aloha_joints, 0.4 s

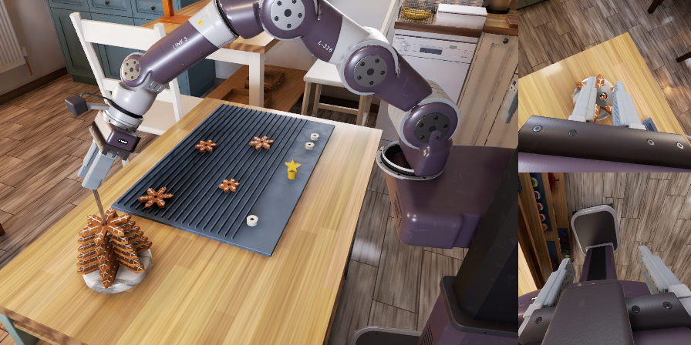R joints -21 -15 17 135 0 43 21, 255 -110 274, 0 0 -100, 0 -100 0, 94. L joints 97 51 -6 78 -41 30 -116, -84 801 253, -38 48 -79, 77 64 1, 25. Torso joints 738. Base. Camera -619 405 693, 80 11 -59, 14 -99 1
[1.685, 0.891, -0.103, 1.356, -0.710, 0.527, -2.020, 0.27, -0.370, -0.255, 0.294, 2.355, 0.002, 0.747, 0.369, 1.00, 0.738, 0.000, 0.000, 0.000]

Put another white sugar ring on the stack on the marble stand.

[1.689, 0.920, -0.080, 1.349, -0.767, 0.488, -1.958, 0.23, -0.371, -0.255, 0.294, 2.355, 0.001, 0.747, 0.370, 1.00, 0.738, 0.000, 0.000, 0.000]
